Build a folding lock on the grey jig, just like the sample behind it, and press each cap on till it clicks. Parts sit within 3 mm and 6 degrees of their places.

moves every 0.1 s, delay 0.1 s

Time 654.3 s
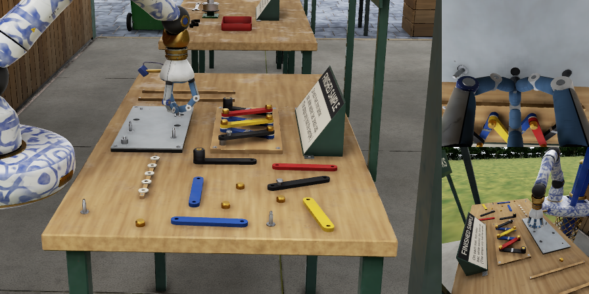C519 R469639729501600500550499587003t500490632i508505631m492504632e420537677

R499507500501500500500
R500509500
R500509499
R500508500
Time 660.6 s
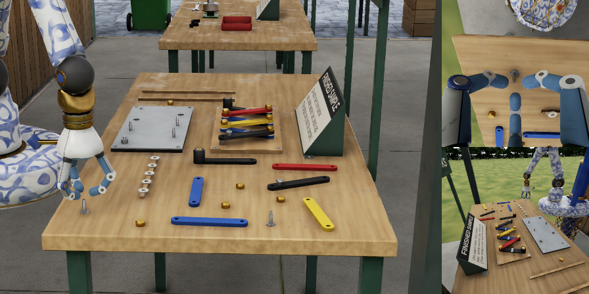C519 R430644593501600499549500587024t500480633i517510632m483510632e395515624

R500511500
R500508500
R500505500
hold
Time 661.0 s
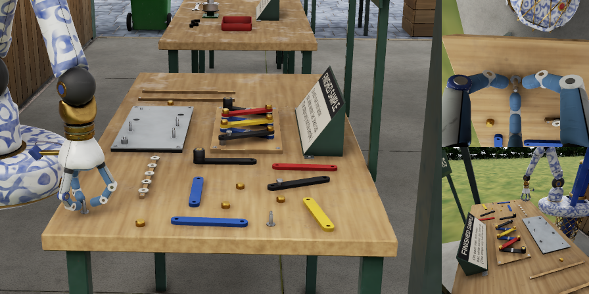C519 R430649593501600499550500587024t500480633i517510632m483510632e398517622

hold
hold
Rt500505500i496497500m504498500
hold
Rt500505500
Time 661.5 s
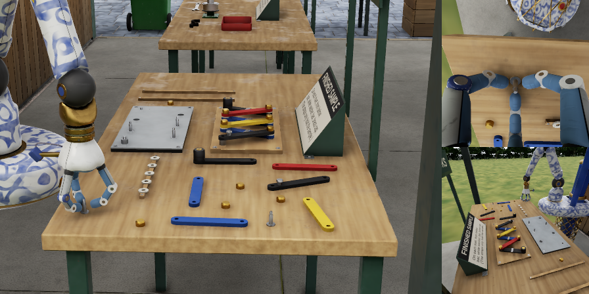C519 R430649593501600499549500587023t500481633i517510632m483510632e398517622

Rt500504500i496498500m504498500
Rt500504500i496498500m504498500
Rt500504500i496498500m504498500
Rt500504500i496498500m504497500
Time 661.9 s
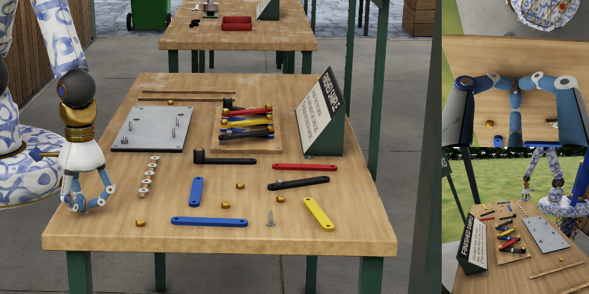C519 R430649593501600499549500587011t500487633i512507633m488507632e398517622

Rt500504500i496498500m504497500
Rt500499500i499500500m502499500
Rt500502498i496498497m503498497
Rt500505495i492495493m507496493
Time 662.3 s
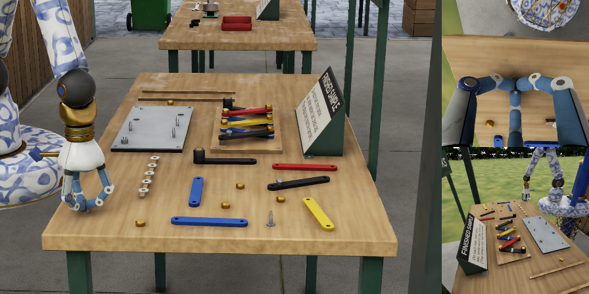C519 R430649593501600499549500587006t500489633i509505633m491505633e398517622

Rt500508494i489494491m510494491
Ri490494492m509495493
Rt500507496i491495493
hold
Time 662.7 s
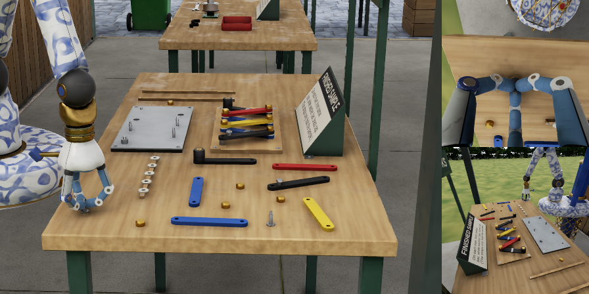C519 R430649593501600499549500587003t500491631i508504632m491505631e398517622

hold
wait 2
R500491501
R500483504
R501481516
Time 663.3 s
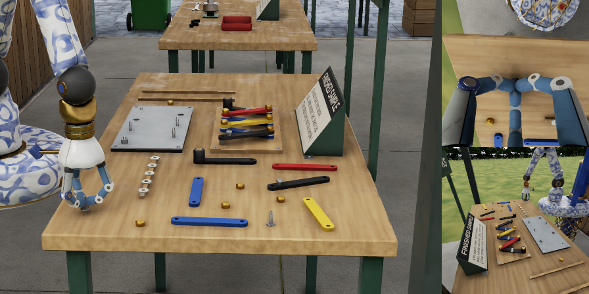C519 R430645594501600499550500587003t500491632i508505632m491505631e395515624

R503483529
R505485541
R506487548
R511490549
